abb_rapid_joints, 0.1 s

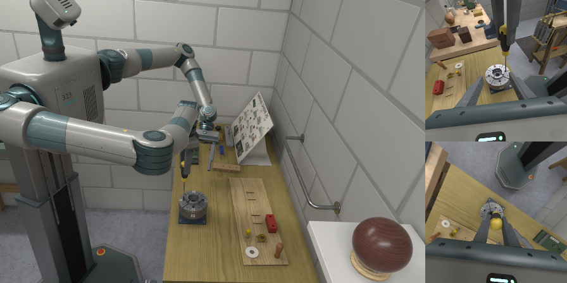R joints 88 -6 -98 98 -93 83 -123, 447 169 257, 0 0 -100, -74 67 0, 31. L joints 75 77 -110 115 -46 28 -83, 468 277 198, 17 -77 -61, -98 -22 0, 75. Torso joints 915. Camera 843 -751 1043, -25 80 -54, 93 35 8
T_ROB_R: MoveAbsJ [87.9,-5.5,-97.7,98.2,-93.2,82.7,-123.5], vmax, fine, tool0;
T_ROB_R: g_MoveTo 31.0;
T_ROB_L: MoveAbsJ [74.8,76.8,-110.3,114.8,-45.5,28.5,-83.5], vmax, fine, tool0;
T_ROB_L: g_MoveTo 74.7;
Set_torso [915.4];

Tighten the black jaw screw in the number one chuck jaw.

T_ROB_R: MoveAbsJ [88.3,-5.8,-98.4,98.3,-93.3,82.3,-147.6], vmax, fine, tool0;
T_ROB_R: g_MoveTo 21.2;
